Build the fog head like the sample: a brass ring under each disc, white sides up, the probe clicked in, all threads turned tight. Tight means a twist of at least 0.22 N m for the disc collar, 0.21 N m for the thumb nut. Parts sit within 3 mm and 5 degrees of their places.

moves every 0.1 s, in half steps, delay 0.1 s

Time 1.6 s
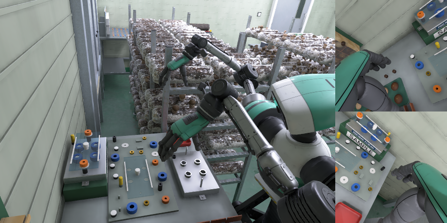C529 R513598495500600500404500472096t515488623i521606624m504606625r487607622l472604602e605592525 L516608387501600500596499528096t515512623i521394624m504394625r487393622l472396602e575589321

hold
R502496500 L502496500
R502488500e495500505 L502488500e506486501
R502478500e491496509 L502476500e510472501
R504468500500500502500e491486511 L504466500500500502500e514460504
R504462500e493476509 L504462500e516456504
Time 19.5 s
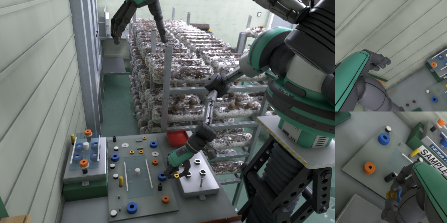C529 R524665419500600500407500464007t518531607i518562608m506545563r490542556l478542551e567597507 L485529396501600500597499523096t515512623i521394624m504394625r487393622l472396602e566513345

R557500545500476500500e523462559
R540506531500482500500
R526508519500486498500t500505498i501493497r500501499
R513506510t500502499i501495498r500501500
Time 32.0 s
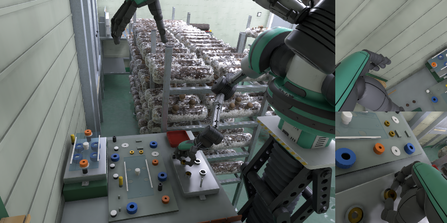C529 R528671443500600500423500564007t518531606i518562608m507545563r490543556l478542551e575604506 L485529396501600500597499523096t515512623i521394624m504394625r487393622l472396602e566513345

R500498500
hold
hold
hold
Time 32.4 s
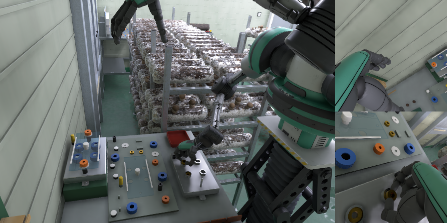C529 R528670443500600500423500564007t518531606i518562608m507545563r490543556l478542551e575604506 L485529396501600500597499523096t515512623i521394624m504394625r487393622l472396602e566513345

R500500500
hold
Rt500504499i501495498
Rt500501500i500499500
Rt500499500i500501500
Rt500498500i500502500
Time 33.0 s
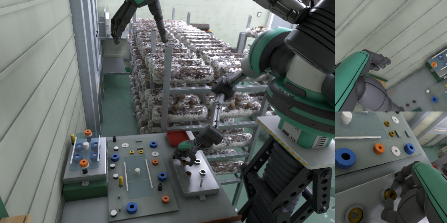C529 R528670443500600500423500564009t518530607i518562608m507545563r490543556l478542551e575604506 L485529396501600500597499523096t515512623i521394624m504394625r487393622l472396602e566513345

Rt500497500i500502500
Rt500497500i500503500
Rt500497500i499505500
hold
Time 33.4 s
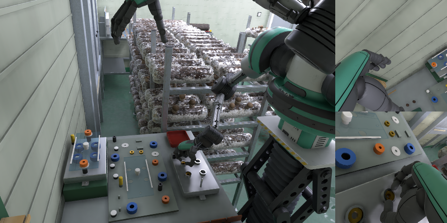C529 R528670443500600500423500564013t518527607i518565608m507545563r490543556l478542551e575604506 L485529396501600500597499523096t515512623i521394624m504394625r487393622l472396602e566513345

Rm500499503r500499502l500499501
Rt499500500m500500506r500497503l501497503
R498496500m500500506r500498506l500499504
R494484503500498500500m500500506r500499504l500499503
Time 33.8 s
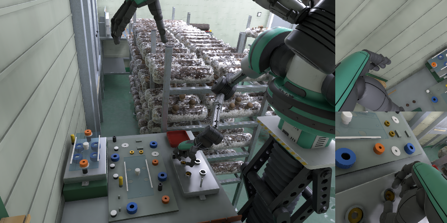C529 R528670443500600500423500564015t517526607i517568608m507544568r490540559l478540554e575604506 L485529396501600500597499523096t515512623i521394624m504394625r487393622l472396602e566513345

R481478510500494500500m500499505l500501504
R457480521500492500500m500499504r500500502l501499504
R436488530500488500500r500500502l501499504
R417494538500486500500r500500502
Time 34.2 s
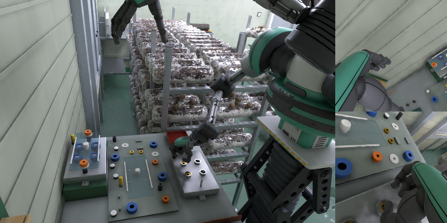C529 R520667447500600500419500559015t517526607i517568608m507543573r490540563l479539558e572600509 L486529396501600500597499523096t515512623i521394624m504394625r487393622l472396602e566513345

R404498544500484500500m500500501r500500502
R400502546500484500500r500500502
R397506548500484502500r500500502e475472509
R399512548500484502500
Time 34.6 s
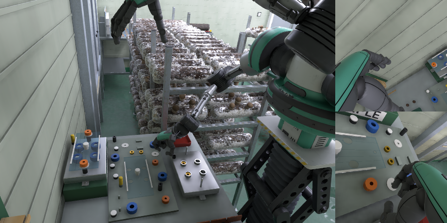C529 R497668458500600501412500548015t517526607i517568608m507543574r490540566l479539559e568595511 L485529396501600500597499523096t515512623i521394624m504394625r487393622l472396602e566513345

R404516544498484502500
R417522536498484502500
R434524530500488502500
R457526521500492502500
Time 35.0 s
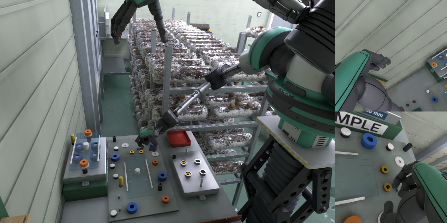C529 R482672465500600500408500540015t517526607i517568608m507543574r490540566l479539559e564593510 L485529396501600500597499523096t515512623i521394624m504394625r487393622l472396602e566513345

R474524511500494502500
R492516503
hold
hold
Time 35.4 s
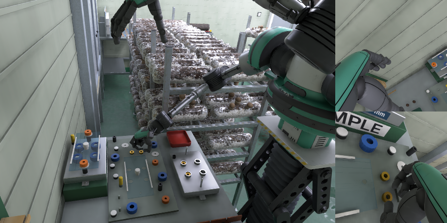C529 R479675466500600500407500537015t517526607i517568608m507543574r490540566l479539559e563594508 L485529396501600500597499523096t515512623i521394624m504394625r487393622l472396602e566513345

hold
R500500500
R498506500
R498510502500500498500
R500510500
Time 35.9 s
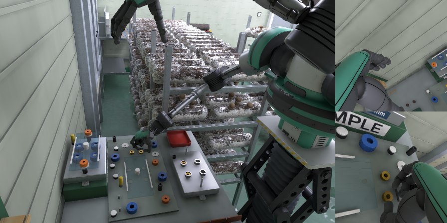C529 R479676466500600500407500538015t517526607i517568608m507543574r490540566l479539559e563594507 L485529396501600500597499523096t515512623i521394624m504394625r487393622l472396602e566513345

R500506500
R502506500
R502506500
R500506500
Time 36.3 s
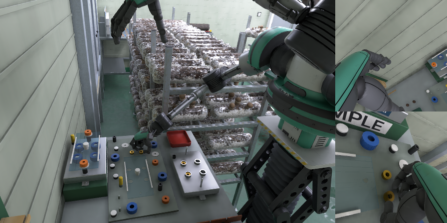C529 R479678466501600500407501538015t517526607i517568608m507543574r490540566l479539559e563595507 L485529396501600500597499523096t515512623i521394624m504394625r487393622l472396602e566513345

R500506500
R500504500
R500504500
R500504500
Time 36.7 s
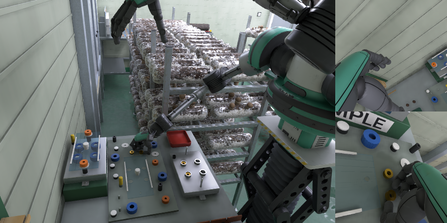C529 R479679466501600500407501537015t517526607i517568608m507543574r490540566l479539559e563595506 L485529396501600500597499523096t515512623i521394624m504394625r487393622l472396602e566513345

R500506500
R500506500
R500498500i500500501
hold
